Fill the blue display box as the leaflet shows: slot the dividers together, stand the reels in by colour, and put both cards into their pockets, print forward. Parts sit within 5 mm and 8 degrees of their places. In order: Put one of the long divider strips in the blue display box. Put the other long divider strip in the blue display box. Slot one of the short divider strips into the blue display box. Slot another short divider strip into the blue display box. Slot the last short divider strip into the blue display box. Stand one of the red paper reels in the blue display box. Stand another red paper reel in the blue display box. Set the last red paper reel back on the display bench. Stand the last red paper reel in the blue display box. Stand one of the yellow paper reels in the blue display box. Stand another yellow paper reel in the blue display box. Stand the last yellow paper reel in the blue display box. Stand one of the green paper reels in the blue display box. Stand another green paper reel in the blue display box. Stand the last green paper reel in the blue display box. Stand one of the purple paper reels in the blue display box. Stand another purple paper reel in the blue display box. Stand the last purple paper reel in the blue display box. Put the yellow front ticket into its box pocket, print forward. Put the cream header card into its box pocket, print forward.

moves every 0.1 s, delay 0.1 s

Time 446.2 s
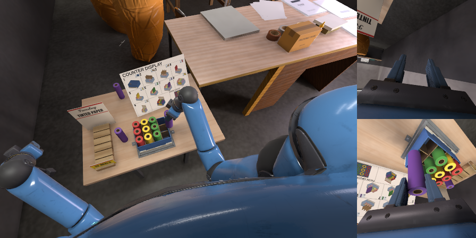C560 R490669351464591519455501411040e541654277 L355646302438560551436500423047e442655230

R494513486
R496510496
hold
hold
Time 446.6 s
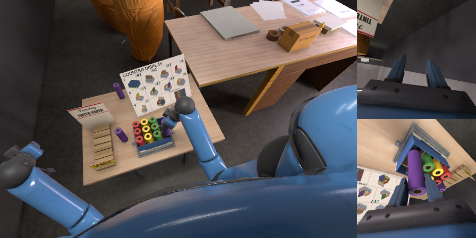C560 R487672343464591519455500411040e544655271 L355646302438560551436500423047e442655231

hold
R498503498
R495507496
R496508497
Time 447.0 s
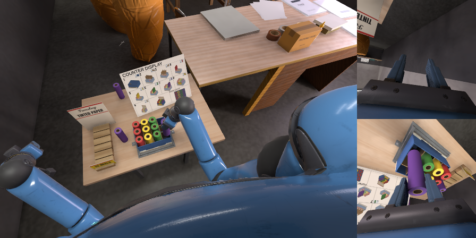C560 R486673343464591518455500411040e544655270 L355646302438560551436500423047e442655230

R499509500
R500517501
R500526500
R500535499
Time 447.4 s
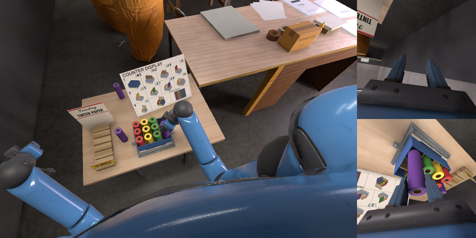C560 R485678343464591518455500411040e545655268 L355646302438560551436500423047e443655230

R501539499
R501534499500500501500
R501525499
R500512500500500500500
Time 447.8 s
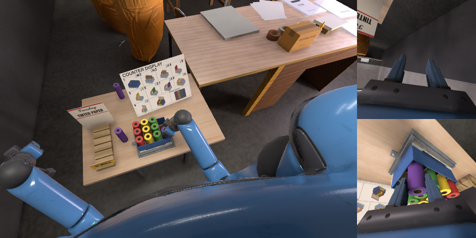C560 R485693342464591518455500411040e547655264 L355646302438560551436500423047e442655230

R500503500
hold
hold
R500500500500500500510 L502500505498502499500
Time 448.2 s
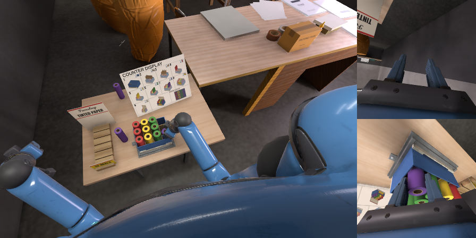C560 R485698342463591518455500411040e548655264 L355646302438560551436500423047e442655230

R500499500500500500507 L505501513496503497516
R500492500 L508508522494506496500
R500484501 L511515528492508495500
R500481501 L510515525493507495500
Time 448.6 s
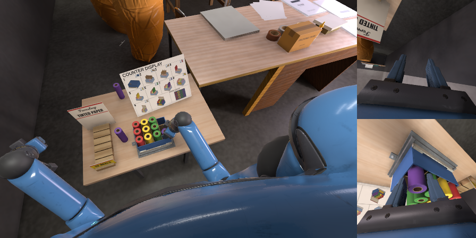C560 R485695342463591518455500411047e547655264 L357648309445567550431497428047e439655234

R500481500 L507510517495504496500
R500481500 L504504507498502498500
R502479502500501500500
R510472505502505501500
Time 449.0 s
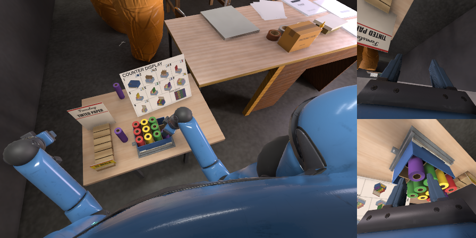C560 R485686342463591518455500411047e547655265 L360652315451572549427496432063e436654238

R519468509504510502500
R527475513505513503500
R533485516506515503500
R537489517506517503500
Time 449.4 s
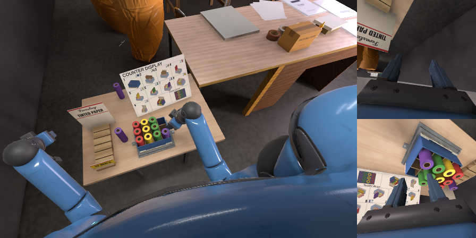C560 R495675347464588530441503419047e547655265 L360652315451572549427497432063e436654238

R539488518506517503500
R540485518507517502500
R540482518506517502500
R540482519506517502500
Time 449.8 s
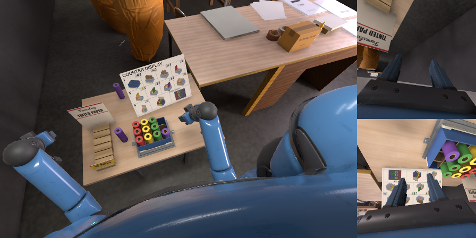C560 R512669355470583547422507438047e549655259 L360652315451572549427497432063e435654238

R540483519506517502500
R540485517506517503500
R540486517507517503500
R540486516507516502500
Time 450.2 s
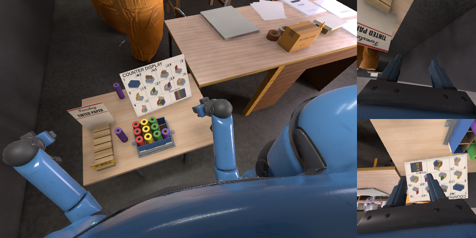C560 R530661363480577561408508461047e549655258 L360652315451572549427497432063e436654238

R541485515507516502500
R542484515507517502500
R542484516507517502500
R542484516507517503500
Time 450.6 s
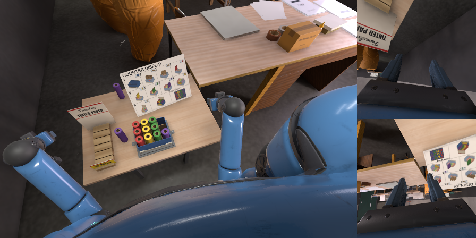C560 R549655370495570571401507486047e548655259 L360652315451572549427497432063e435654238

R541485515506517503500
R539485514506517503500
R536486513506515502500
R527490509505511502500
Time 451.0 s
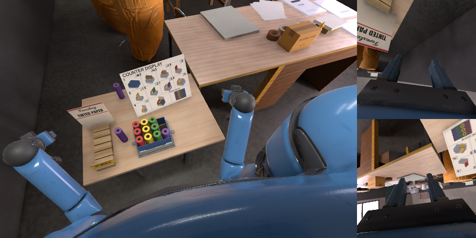C560 R567648376510563577401502512047e548655264 L360652315451572549427497432063e435654238

R517494505503507501500 L500500500
R508497502502504500500
R502498500
hold
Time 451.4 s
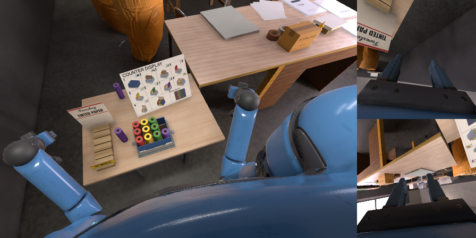C560 R574646378517559579402500521047e549655267 L360652315451572549427496432063e435654238

hold
hold
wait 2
L501499501
hold
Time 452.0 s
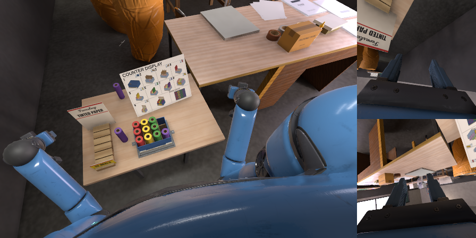C560 R573646378517559579402500521047e549655267 L360652315451572549427496432063e435654238

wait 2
B501500499
B505500497
B511501494
B517501491
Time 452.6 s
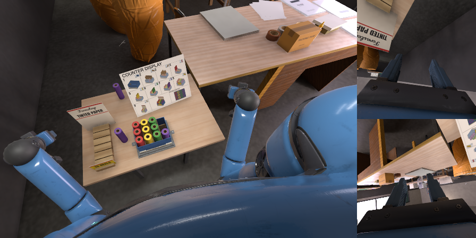C560 R573646378517559579402500521047e549655268 L360652315451572549427497432063e435654239

R499502503499500500500 L498502503499500500500 B522501488
B527502486
B531502484
B534502482
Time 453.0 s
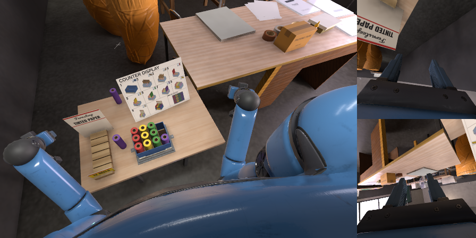C560 R573646378517560578402500521047e549655267 L360652315451572549427496432063e435654239

B535502481
B536502480
B536502480
B536502481
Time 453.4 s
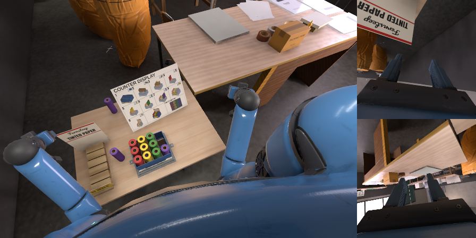C560 R573646378517560578402500521047e549655267 L360652315451572549427496432063e435654239

B534502482
R500499500 B532502483
B528502485
B523501487
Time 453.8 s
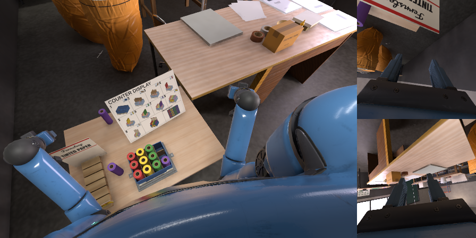C560 R574646378517560578402500521047e549655267 L360652315451572548427496432063e436654238

B518501490
B513501493
B508501496
hold
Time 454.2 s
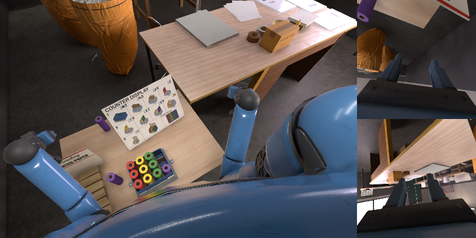C560 R573646378517560578402500521047e549655267 L360652315451572548427496432063e435654238

hold
hold
L501499499
hold
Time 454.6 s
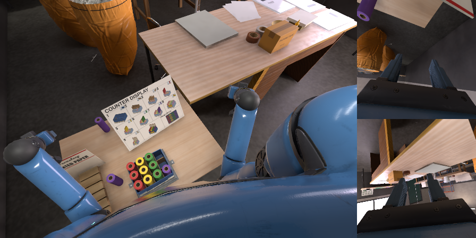C560 R573646378517560578402500521047e549655268 L360652315451572549427496432063e435654239

hold
hold
hold
hold
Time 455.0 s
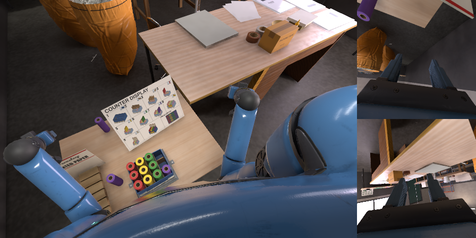C560 R573646378517560578402500521047e549655267 L360652315451572549427496432063e435654238

L503500506498501498500
L507503515496502496500
L512513527493504494500
L516522537490505492500
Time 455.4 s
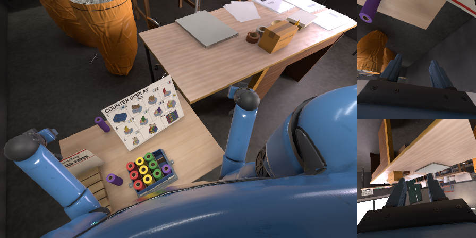C560 R573646378517560578402500521047e549655268 L362653319453575547426496433063e433653242

L518525541489505491500
L519525542490505491500
L520525542490505491500
L521525541489505490500
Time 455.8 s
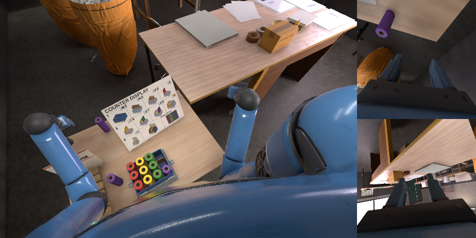C560 R573646378517560578402500521047e549655267 L370663336467587537421496439063e428649254

L521525540489505490500
L521525540490506491500
L521525539490506491500
L519523536490505491500
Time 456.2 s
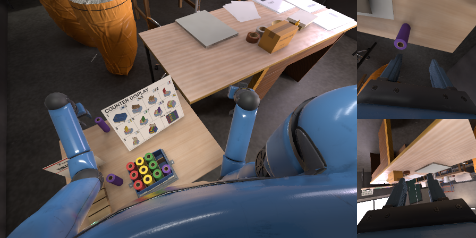C560 R573646378517560578402500521047e549655267 L379675354482596523416498446063e424641272

L513520522494503494500
L506517508498501497500
L501510501
hold
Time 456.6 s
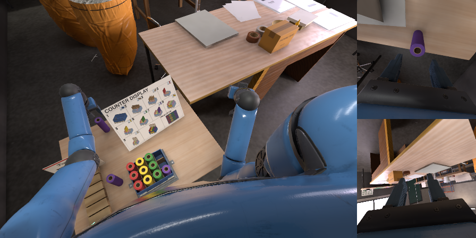C560 R573646378517560578402500521047e549655267 L385685364492599513413500451063e422631283

L500499499
hold
L500501500
L500507500
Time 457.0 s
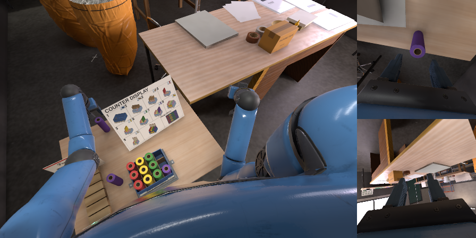C560 R573646378517560578402500521047e549655268 L385685365493599514413500451063e422632284

L499514500
L499522500
L499527500500501501500
L500524499
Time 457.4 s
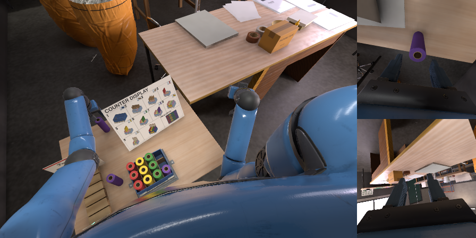C560 R573646378517560578402500521047e549655267 L385692365493599514413500451063e421631283

L500516500500500500500
L500508500
hold
hold
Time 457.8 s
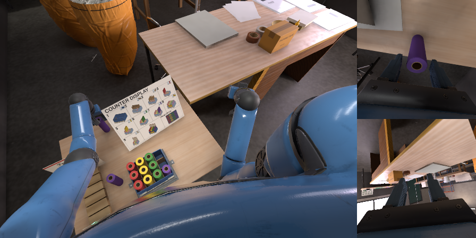C560 R573646378517560578402500521047e549655267 L385699365492599514413500451063e421631284

L500499500500500500460
L500499500500500500460
L500499500500500500460
hold
L500500500500500500460
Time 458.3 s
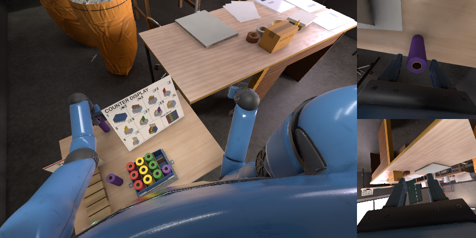C560 R573646378517560578402500521047e549655267 L385699365492599514413500451059e421631284

L500500499500500500460
L500500499500500500490
L500500500500500500490
L500499500500500500490
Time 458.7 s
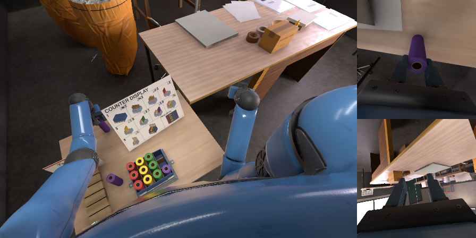C560 R573646378517560578402500521047e549655267 L385699365492599514413500451039e421631284

L500493500
L501483500
L502469502501501502500
L503457503502502505500
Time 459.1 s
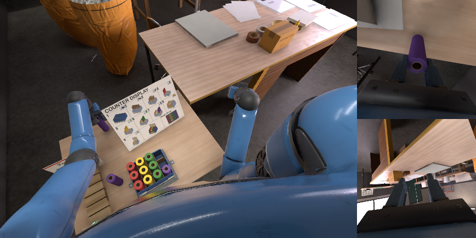C560 R573646378517560578402500521047e549655267 L385694365492599514413500451039e422631283

L507452502504503508500
L512451501506504510500
L516452499507504512500
L518453498507504513500
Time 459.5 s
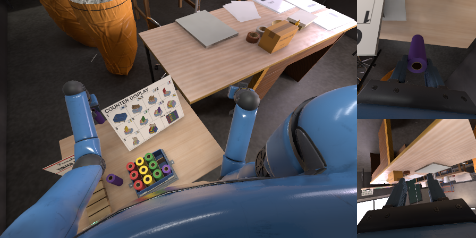C560 R573646378517560578402500521047e549655267 L389673366480595522411492456039e426635280

L520454496507504513500
L521455495507504512500
L524456495507504511500
L526457495506505511500
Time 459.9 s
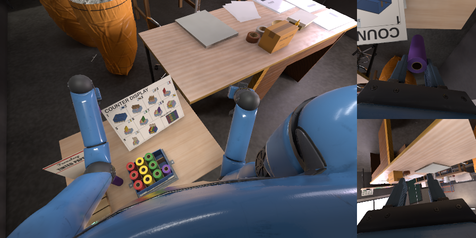C560 R573646378517560578402500521047e549655267 L398652364464587534411479459039e434640276

L528459495506505510500
L531460496505506508500
L535465497503506506500
L536471499502506505500
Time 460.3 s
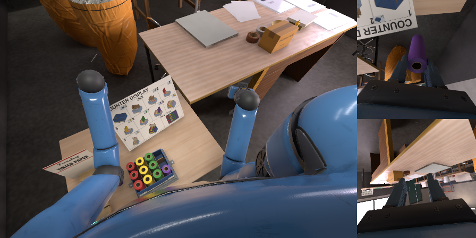C560 R573646378517560578402500521047e549655267 L411635361456578545411471465039e441642275

L528481501501505503500
L519490501500504501500
L509497500
L502499500
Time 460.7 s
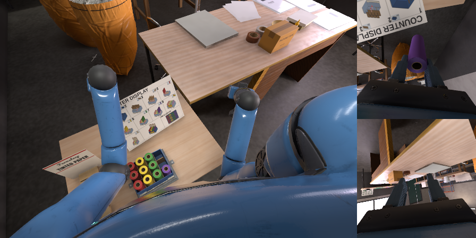C560 R573646378517560578402500521047e549655267 L422627361457576548410468471039e446640277

hold
hold
hold
B493502500
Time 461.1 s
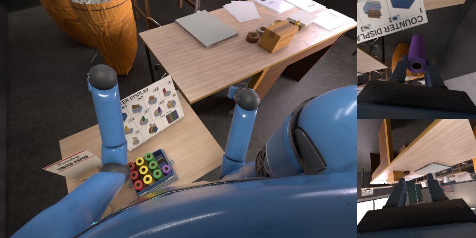C560 R573646378517560578402500521047e549655267 L422628361457576548410468471039e447640277

B482506500
B470511501
B460514501
B451517502
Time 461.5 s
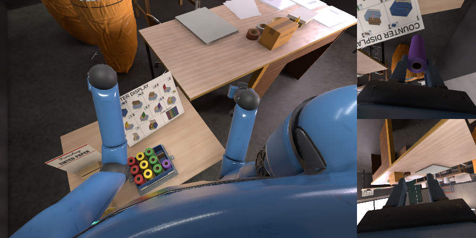C560 R573647377517561578402500521047e549655267 L422628360457576548410467471039e447640277

B445519502
B443520501
B443520501
B447519502
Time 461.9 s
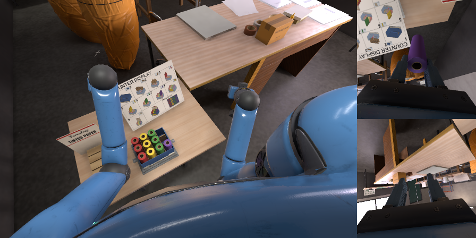C560 R573645378517560578402500521047e549655272 L422627362457576549410468470039e447640282

B453517502
B460514501
B470510500
B482506500
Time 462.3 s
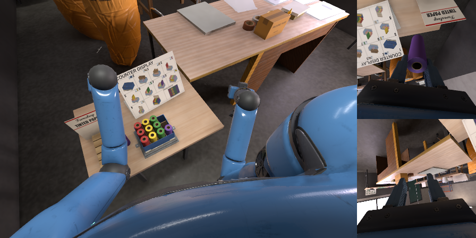C560 R573645379517560579402500521047e549655270 L422627362457576549410468470039e447640280

L501501505499500500500
hold
hold
hold
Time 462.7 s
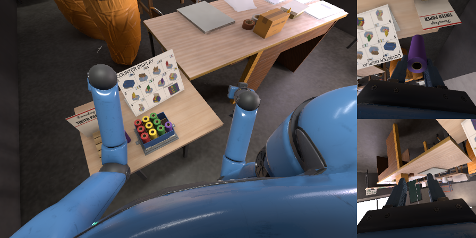C560 R573646378517560578402500521047e549655267 L422627361457576548410468471039e447640278

hold
hold
hold
hold
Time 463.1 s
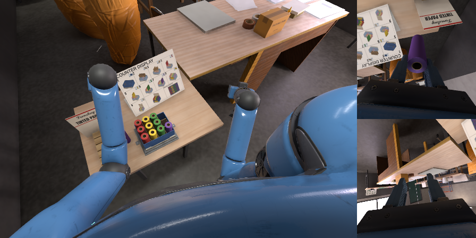C560 R573646378517560578402500521047e549655268 L422627361457576548410468471039e447640278

hold
hold
L506504505498502499500
L514509508497504498500
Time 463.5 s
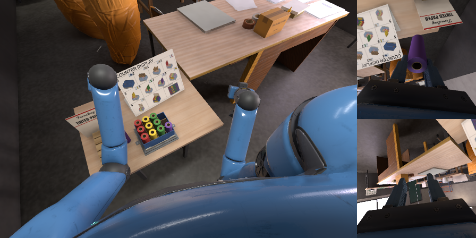C560 R573646378517560578402500521047e549655267 L422628361457577548410468471039e447640277

L526516513495507497500
L536522518493510495500
L542526520491511494500
L544527519490512493500
